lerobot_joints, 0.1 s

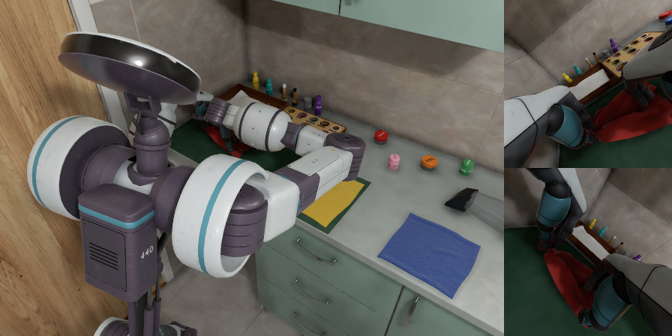R joints 91 17 -87 104 -146 89 -95, 672 150 47, 2 0 -100, 100 3 2, 41, tips 21 28 153, 30 89 154, 6 89 154. L joints 44 25 -3 111 28 -93 1, 722 300 82, 4 4 -100, -98 19 -3, 0, tips 23 -46 155, 30 -65 155, 11 -61 155. Torso joints 503. Base. Camera -394 -490 1004, 66 35 -66, 43 -90 -5
{"right_j1.pos": 91.0, "right_j2.pos": 16.7, "right_j3.pos": -87.0, "right_j4.pos": 104.3, "right_j5.pos": -146.1, "right_j6.pos": 88.5, "right_j7.pos": -95.2, "right_grip.pos": 34, "right_thumb_x.pos": 20.9, "right_thumb_y.pos": 27.5, "right_thumb_z.pos": 153.1, "right_index_x.pos": 29.8, "right_index_y.pos": 88.7, "right_index_z.pos": 154.4, "right_middle_x.pos": 5.8, "right_middle_y.pos": 89.1, "right_middle_z.pos": 154.2, "left_j1.pos": 44.0, "left_j2.pos": 24.6, "left_j3.pos": -3.0, "left_j4.pos": 111.5, "left_j5.pos": 27.9, "left_j6.pos": -93.0, "left_j7.pos": 1.4, "left_grip.pos": 0, "left_thumb_x.pos": 23.0, "left_thumb_y.pos": -46.3, "left_thumb_z.pos": 154.9, "left_index_x.pos": 29.6, "left_index_y.pos": -65.1, "left_index_z.pos": 154.6, "left_middle_x.pos": 10.8, "left_middle_y.pos": -61.4, "left_middle_z.pos": 155.0, "t1.pos": 503.4, "forward.pos": 0.0, "left.pos": 0.0, "turn_left.pos": 0.0}

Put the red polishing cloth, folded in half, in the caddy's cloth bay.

{"right_j1.pos": 90.7, "right_j2.pos": 16.6, "right_j3.pos": -87.4, "right_j4.pos": 104.0, "right_j5.pos": -146.5, "right_j6.pos": 88.1, "right_j7.pos": -95.1, "right_grip.pos": 44, "right_thumb_x.pos": 21.0, "right_thumb_y.pos": 21.2, "right_thumb_z.pos": 153.1, "right_index_x.pos": 29.7, "right_index_y.pos": 93.9, "right_index_z.pos": 154.3, "right_middle_x.pos": 5.8, "right_middle_y.pos": 94.1, "right_middle_z.pos": 154.2, "left_j1.pos": 43.9, "left_j2.pos": 24.6, "left_j3.pos": -3.0, "left_j4.pos": 111.5, "left_j5.pos": 27.9, "left_j6.pos": -93.0, "left_j7.pos": 1.4, "left_grip.pos": 0, "left_thumb_x.pos": 26.2, "left_thumb_y.pos": -89.0, "left_thumb_z.pos": 135.1, "left_index_x.pos": 28.7, "left_index_y.pos": -41.3, "left_index_z.pos": 143.0, "left_middle_x.pos": 7.5, "left_middle_y.pos": -47.8, "left_middle_z.pos": 147.5, "t1.pos": 503.4, "forward.pos": 0.0, "left.pos": 0.0, "turn_left.pos": 0.0}
